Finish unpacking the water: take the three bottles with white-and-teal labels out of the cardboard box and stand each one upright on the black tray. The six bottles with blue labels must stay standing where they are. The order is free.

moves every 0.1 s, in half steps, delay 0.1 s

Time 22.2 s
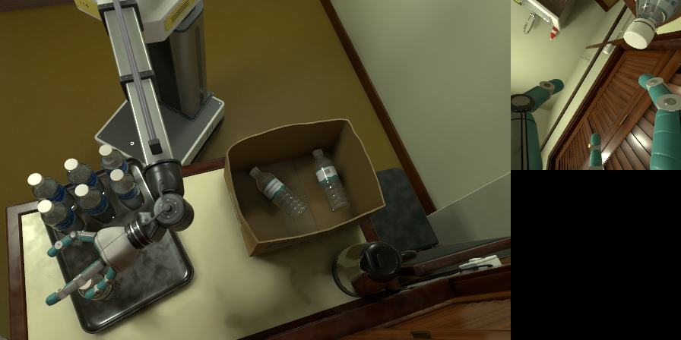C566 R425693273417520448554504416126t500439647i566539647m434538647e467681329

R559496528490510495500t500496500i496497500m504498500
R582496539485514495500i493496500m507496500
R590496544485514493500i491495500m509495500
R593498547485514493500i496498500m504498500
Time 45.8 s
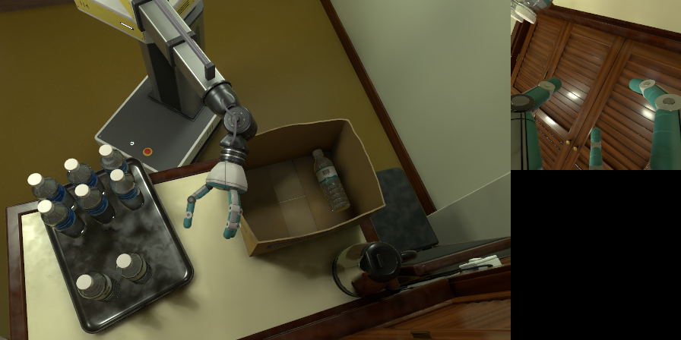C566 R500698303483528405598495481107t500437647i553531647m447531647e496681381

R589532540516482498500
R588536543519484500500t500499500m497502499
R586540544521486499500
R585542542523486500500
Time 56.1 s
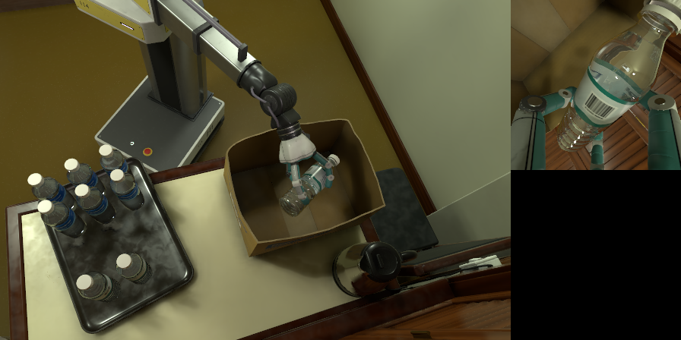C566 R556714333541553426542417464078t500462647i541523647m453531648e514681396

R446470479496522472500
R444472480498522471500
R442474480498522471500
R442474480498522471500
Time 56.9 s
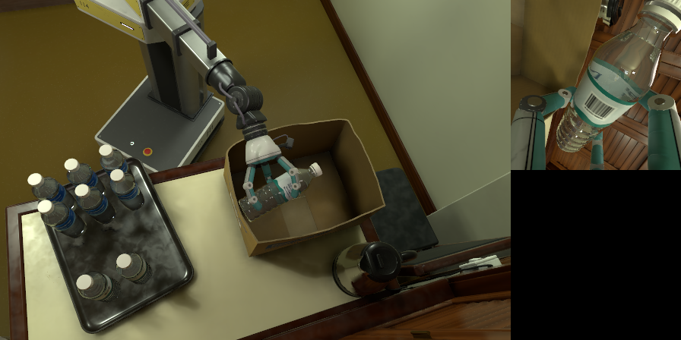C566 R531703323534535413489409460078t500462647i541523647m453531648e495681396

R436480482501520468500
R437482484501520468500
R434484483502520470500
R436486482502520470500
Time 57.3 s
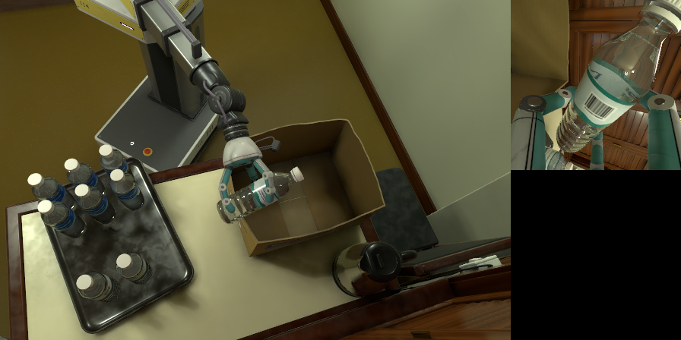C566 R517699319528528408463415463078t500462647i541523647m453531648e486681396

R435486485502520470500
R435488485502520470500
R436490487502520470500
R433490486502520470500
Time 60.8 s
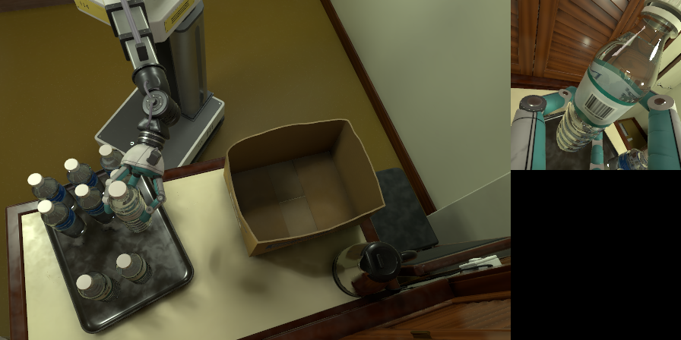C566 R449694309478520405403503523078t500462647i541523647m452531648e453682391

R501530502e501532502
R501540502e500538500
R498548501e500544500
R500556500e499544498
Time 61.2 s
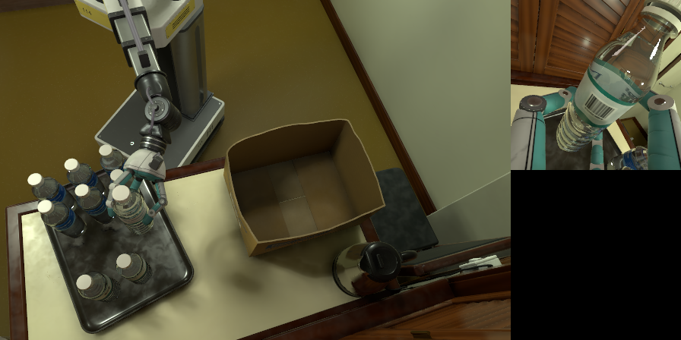C566 R450702309478520405403503523078t500462647i541523647m452531648e453688391

R500556500e499544498
R501550502e500544500
R499548503e500544500
R499548503e500544500
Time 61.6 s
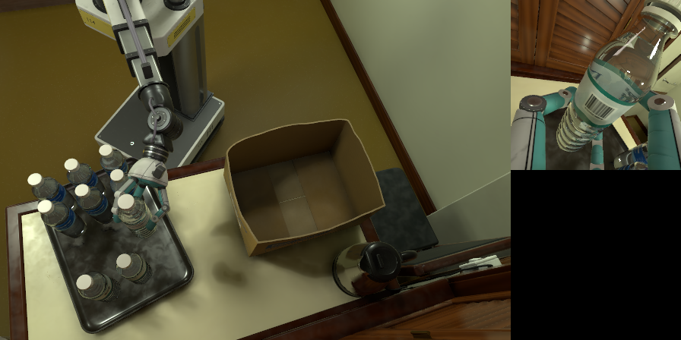C566 R450712309478521405403503523078t500462647i541523647m452531648e453698390

R500548500e500544500
R500550500e500544500
R501550502498500501500e500544500
R499548503e500544500
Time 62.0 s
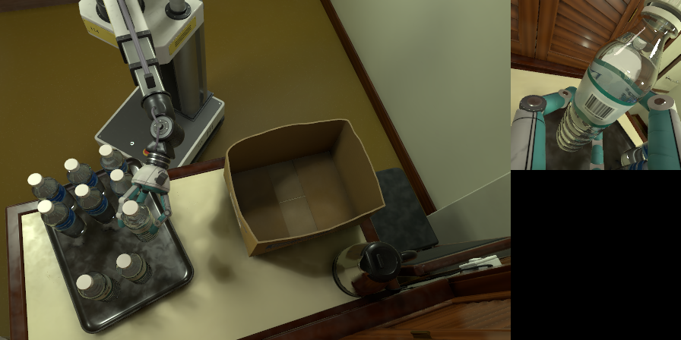C566 R450723309478522405403503523078t500462647i541523647m452531648e453708390

R499546503e500544500
R500548500e500544500
R500548500e500544500
R500548500e500544500
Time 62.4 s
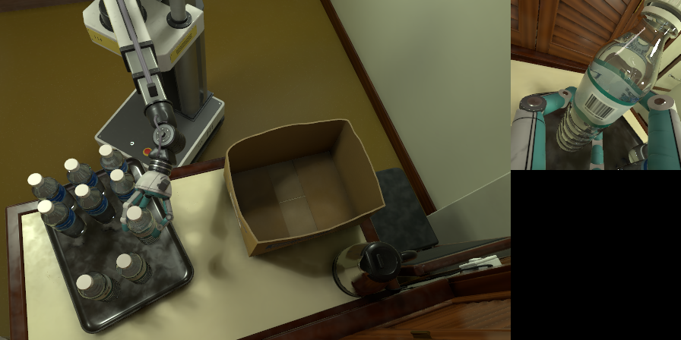C566 R450733309478522405403503523078t500462647i541523647m452531648e453718390

R499548503e500544500
R499546503e500544500
R501546502e500544500
R500544500e500544500
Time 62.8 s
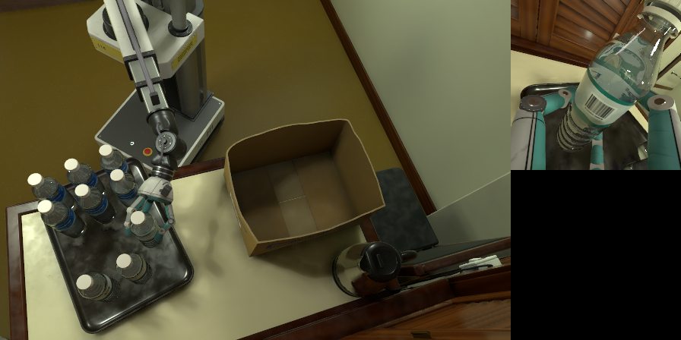C566 R450742309478522405403503523078t500462647i541523647m452531648e453728390

R500536500e500544500
R498524501e501532502
R501512502e500518500
Re500506500
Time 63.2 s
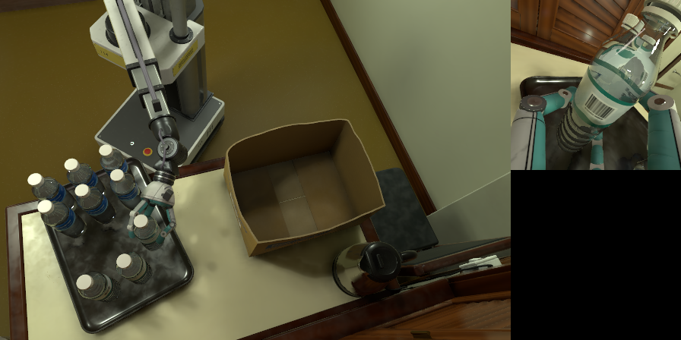C566 R450749309478520405403503523078t500462647i541523647m452531648e453736390

hold
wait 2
R498502501
R498504501e500508500
R501506502e500510500
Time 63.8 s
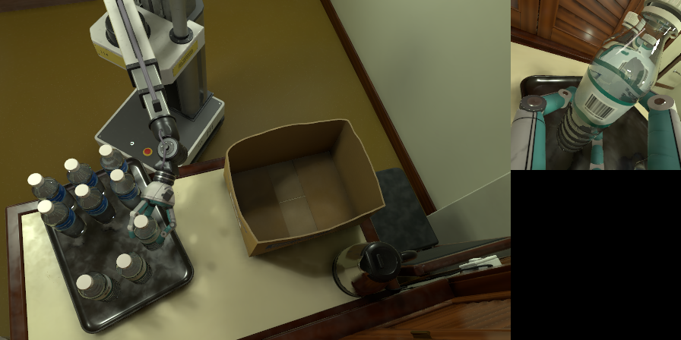C566 R449750309478521405403503523078t500462647i541523647m452531648e453737390

R501504502e500508500
Re500502500
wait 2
Rt500496499i511506500m491505500
Rt500475500i515509500m490506500
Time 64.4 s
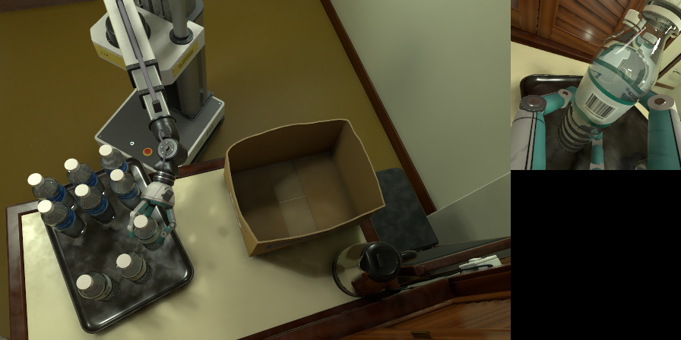C566 R449750309478520405403503523078t500462647i541523647m453531648e453738390

Ri517510499m488507499
Rt500475498i517510497m489506498
R500500500t500489498i510506499m491503499
Rt500499500m493501500
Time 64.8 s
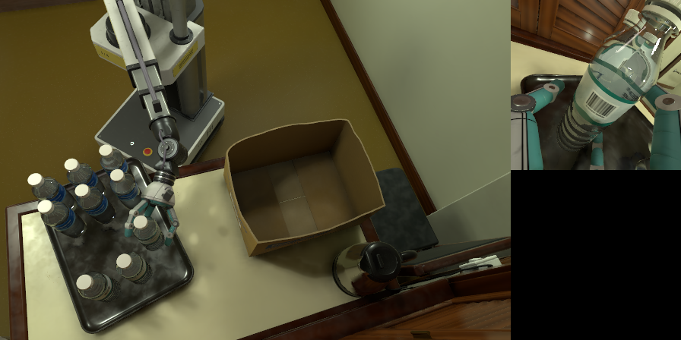C566 R450750309478521405403503523116t500438647i558533646m441538647e453738391

Rt500504501i502502501
Rt500505501i503502501
hold
hold
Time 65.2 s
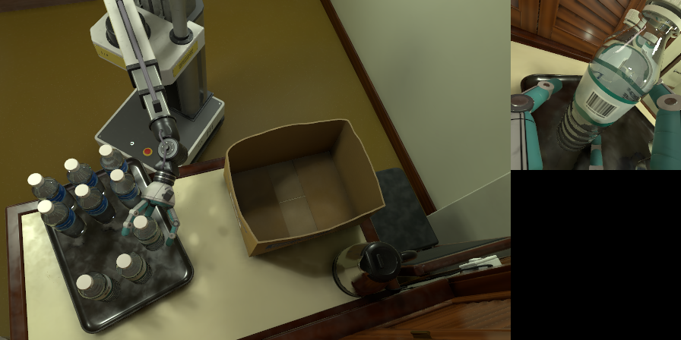C566 R450751309478521405403503523127t500438646i566538647m434539647e453738391

Rt500501500
Rt500501500
hold
Rt500501500
R500498500m499500500
R500492500e500494500
R500482500e500484500
R500472500e500474500
R500464500e500466500
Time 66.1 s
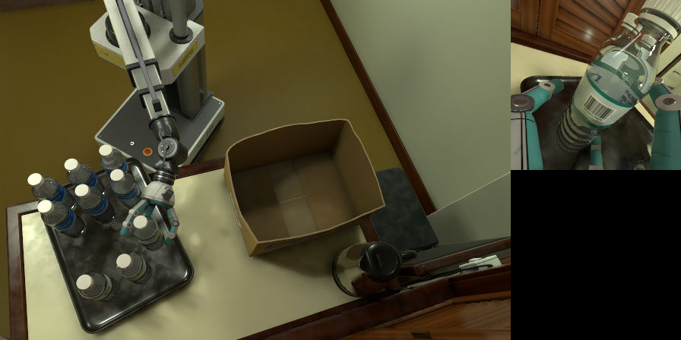C566 R450749309478521405403503523127t500439646i566538647m433539647e453736391

R500456500e500460500
R498448501e498456501
R498442501e499456503
R500444500e501456502
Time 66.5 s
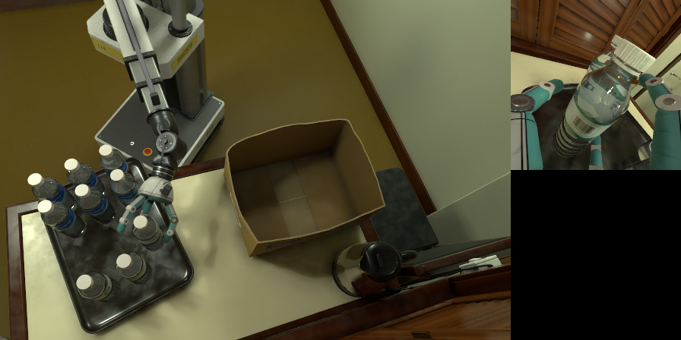C566 R450741309478520405403503523127t500439646i566538647m433539647e453727391

R500446500e500456500
R500450500e500456500
R500452500504500499500e500456500
R500452500e500456500
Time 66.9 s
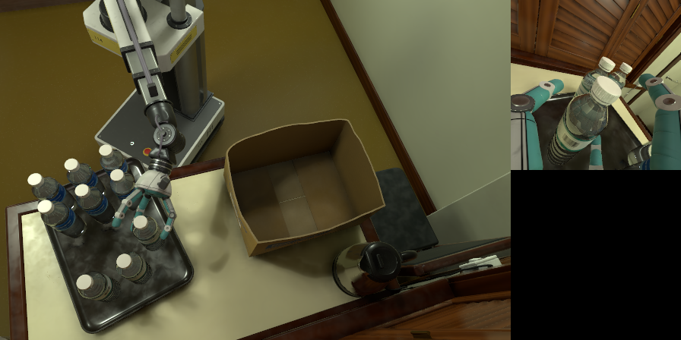C566 R450729309478519404403503523127t500439646i566538647m433539647e453717391

R500452500e500456500
R500452500e500456500
R500450500e500456500
R500448500e500456500
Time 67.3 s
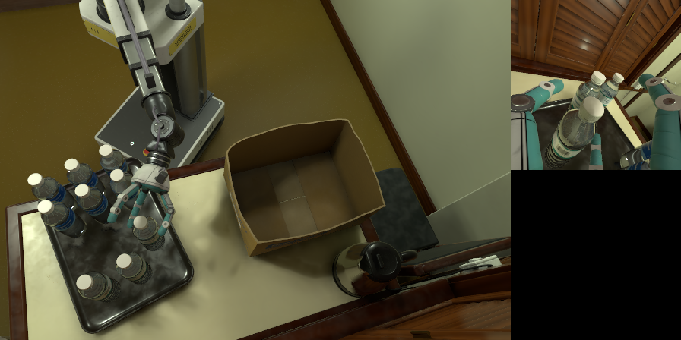C566 R450719309478519404403503523127t500439646i566538647m433539647e453707391

R500448500e500456500
R500450500e500456500
R500452500e500456500
R498452501e500456500
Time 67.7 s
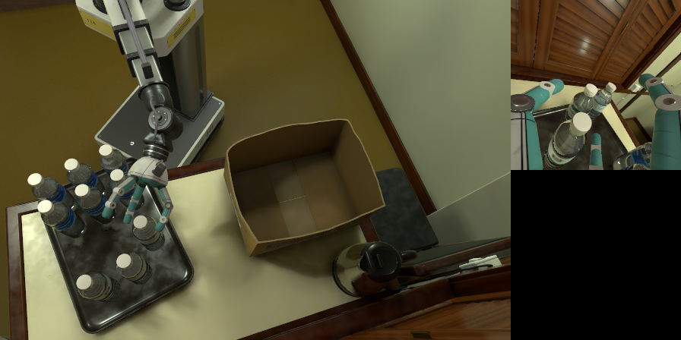C566 R450709309478518404403503523127t500439646i566538647m433539647e453697391

R498450501e500456500
R500450500e500456500
R500450500e500456500
R500450500e500456500
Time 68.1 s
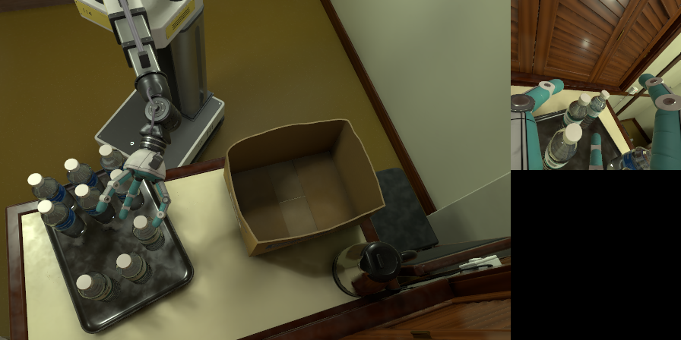C566 R450699309478519404403503523127t500439646i566538647m433539647e453687391

R500452500e500456500
R500456500e500456500
R500462500e500456500
R498470501e500466500
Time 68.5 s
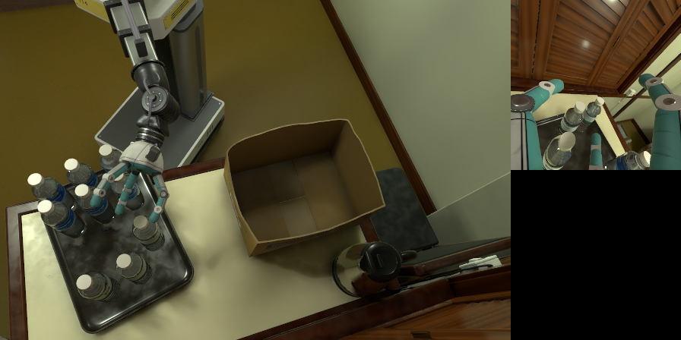C566 R450689309478519404403503523127t500439646i566538647m433539647e453677391

R498482501e500480500
R500492500e500492500
hold
hold
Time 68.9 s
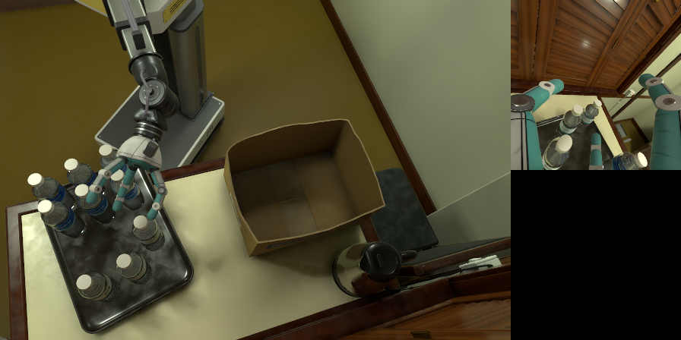C566 R449685309478520405403503523127t500439646i566538647m433539647e453672391

hold
hold
R500500500
hold
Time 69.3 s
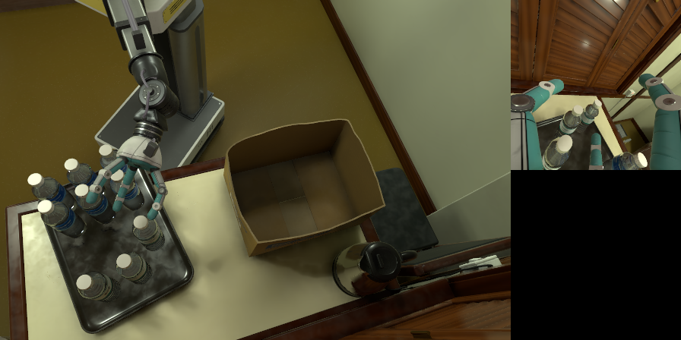C566 R450685309478520405403503523127t500439646i566538647m433539647e453672391

hold
hold
hold
hold
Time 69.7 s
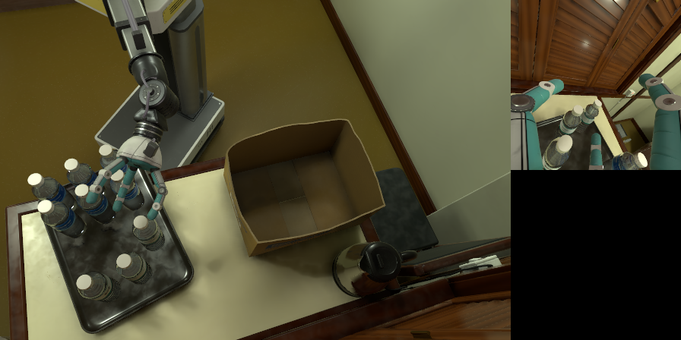C566 R450685309478520405403503523127t500439646i566538647m433539647e453672391

done
